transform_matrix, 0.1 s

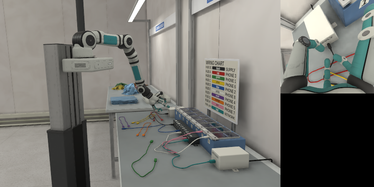R 446 564 923, 64 29 -71, -64 -30 -71, 34, tips 0 -25 133, 112 -36 129, 15 20 133, -15 20 133, -113 -36 129. Base. Camera 803 -1355 1366, -27 95 -16, 96 27 -3
matrix: 0.417 -0.644 0.641 0.446 -0.909 -0.296 0.294 0.564 0.000 -0.705 -0.709 0.923; gripper: 0.034; thumb: 0.000 -0.025 0.133; index: 0.112 -0.036 0.129; middle: 0.015 0.020 0.133; ring: -0.015 0.020 0.133; little: -0.113 -0.036 0.129
base: 0.000 0.000 0.000

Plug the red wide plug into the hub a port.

matrix: 0.344 -0.695 0.631 0.438 -0.939 -0.255 0.232 0.556 0.000 -0.672 -0.741 0.928; gripper: 0.031; thumb: 0.000 -0.023 0.132; middle: 0.014 0.018 0.132; ring: -0.014 0.018 0.132
